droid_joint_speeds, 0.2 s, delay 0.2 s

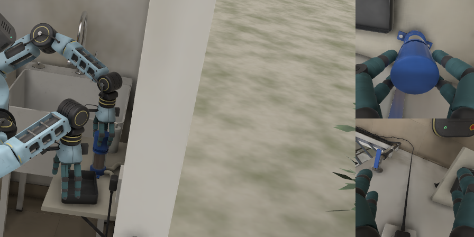R joints 83 115 -50 133 -63 112 115, 243 -403 1046, 0 0 -100, 0 100 0, 112, tips 19 -66 131, 19 66 131, -19 66 131, -19 -66 131. L joints 133 -4 -128 76 -35 72 142, 463 -45 991, 0 0 -100, 6 100 0, 46, tips 19 31 131, 19 -31 131, -19 -30 131, -19 30 131. Torso joints 624. Base. Camera -144 -1749 1913, 43 81 -40, 90 -39 17

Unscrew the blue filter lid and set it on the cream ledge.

[0.00, 0.00, 0.00, 0.00, 0.00, 0.00, 0.00, 0.00, 0.000, 0.000, 0.000, 0.000, 0.000, 0.000, 0.000, 0.000, 0.000, 0.000, 0.000, 0.000, -0.22, 0.12, 0.28, -0.04, -0.36, 0.16, -1.49, 0.56, 0.000, -0.005, -0.002, 0.000, 0.000, 0.000, 0.000, 0.000, 0.000, 0.000, 0.000, 0.000, 0.000, 0.000, 0.000, 0.00]
